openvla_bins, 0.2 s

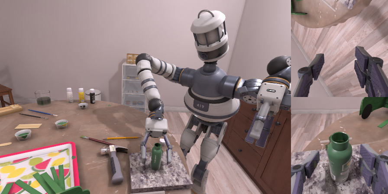R 36 201 489, -4 70 -71, -100 -7 -1, 70. L 301 105 400, -49 85 -20, 53 47 71, 55. Camera 413, 7 -94 -33

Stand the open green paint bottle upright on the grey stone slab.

129 109 143 128 128 128 150 128 128 128 128 128 128 116
